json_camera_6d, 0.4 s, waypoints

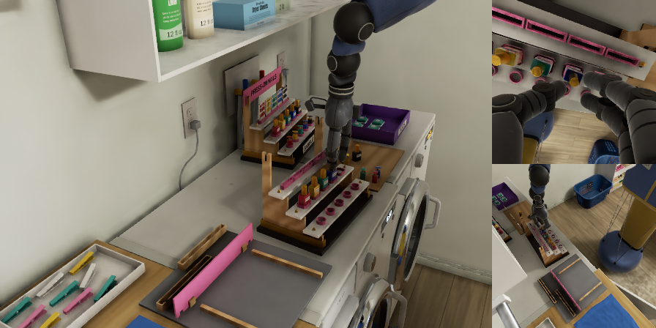R 234 -17 1236, 2 85 52, 36 -49 79, 19, tips 0 -21 177, 15 20 178, -15 20 178. Camera 720, -4 -89 -46
{"arm": {"position": [0.234, -0.017, 1.236], "rotation": [-0.933, -0.169, 0.318, 0.359, -0.493, 0.792], "gripper": 0.019, "thumb": [0.000, -0.021, 0.177], "index": [0.015, 0.020, 0.178], "middle": [-0.015, 0.020, 0.178]}}

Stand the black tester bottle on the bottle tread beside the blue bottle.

{"arm": {"position": [0.253, -0.054, 1.265], "rotation": [-0.912, -0.188, 0.365, 0.409, -0.479, 0.777], "gripper": 0.023, "thumb": [0.000, -0.023, 0.177], "index": [0.015, 0.022, 0.178], "middle": [-0.015, 0.022, 0.178]}}
